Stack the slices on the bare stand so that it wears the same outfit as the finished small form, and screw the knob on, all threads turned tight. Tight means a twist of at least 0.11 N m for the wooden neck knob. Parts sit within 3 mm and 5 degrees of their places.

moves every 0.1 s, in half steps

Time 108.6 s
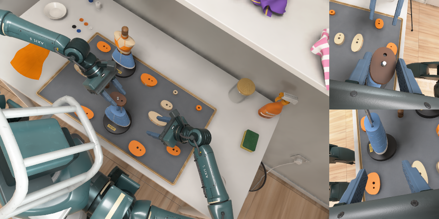C566 R532722320440571537552500585062e579683226 L498701335560570463447500415045e391656371

L500526500
L500540500500500500500
L499548498
L497564500
L498576501
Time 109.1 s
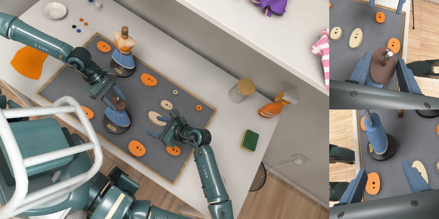C566 R532722320440571537552500585062e579683226 L498714335560571463447500415045e393660373

L500574500e517514510
L500564500
L499550498
L500534500
L500516500
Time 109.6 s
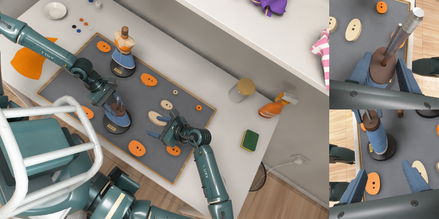C566 R532722320440571537552500585062e579683226 L498728335560571463447500415045e397664375

hold
hold
L500500500500500500516
hold
hold
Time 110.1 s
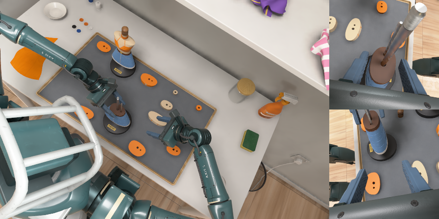C566 R532722320440571537552500585062e579683226 L498728335560571463447500415060e397664375

hold
hold
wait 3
R512516523500500500496 L476488515
R523532548500498500500 L452478530
R531544566 L439472542
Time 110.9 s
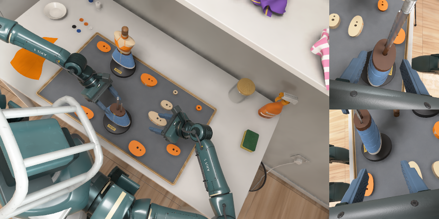C566 R535726327439571536551500586058e580682231 L492725339560570463447500415061e389666375

R536550573 L434472546
R540554578500498500500e506500582 L429476552
R540552578e501504583 L427482559e416530470
R540552578e497510581 L431486561
R540552575502500499500 L437488556501498502500
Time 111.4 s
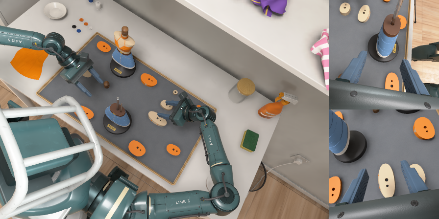C566 R545740347438571535550501587058e581683253 L473719354561570463447501415061e367674368

R538550572502498499500 L448492548
R533546565 L462494536
R527538554 L480498520
R521528542 L492498506
R511514522
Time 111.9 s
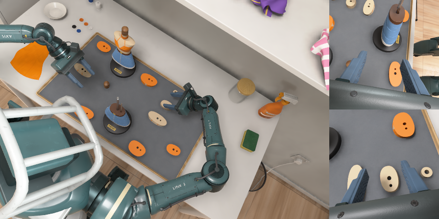C566 R552750362438571534549500587058e578690270 L466718360561571464448501415061e359678364

hold
R500500500
R500500500500500500500
hold
hold
R499524498500498500500
